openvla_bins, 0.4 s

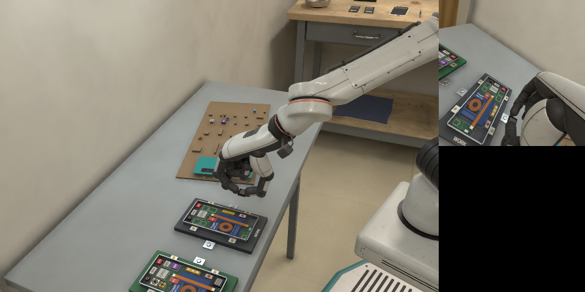R 55 116 971, 1 86 52, -91 -20 36, 3, tips 24 48 154, 25 84 157, 9 62 97, -14 58 86, -30 57 78. Base. Camera 706, -5 -82 -57

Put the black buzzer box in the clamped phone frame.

140 162 102 129 133 133 0 128 128 128 128 128 128 128 128 128 128 128 128 128 128 128 128 128 128
